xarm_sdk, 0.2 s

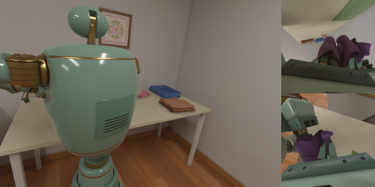R 448 90 255, -10 36 -93, 96 28 1, 7. L 384 66 243, 26 -90 -36, 87 6 48, 4. Base. Camera -566 321 564, 64 -70 -31, -71 -70 11
right.set_servo_cartesian([448.5, 90.1, 254.9, 179.4, -22.1, 106.6])
right.set_gripper_position(51)
left.set_servo_cartesian([384.3, 65.7, 242.9, 126.9, 53.0, 47.0])
left.set_gripper_position(30)
base.move(0.0, 0.0, 0.0)

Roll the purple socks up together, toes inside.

right.set_servo_cartesian([447.1, 90.9, 254.6, 180.3, -22.2, 106.5])
right.set_gripper_position(35)
left.set_servo_cartesian([383.9, 65.5, 243.5, 123.8, 48.9, 43.2])
left.set_gripper_position(0)
base.move(0.0, 0.1, 0.0)
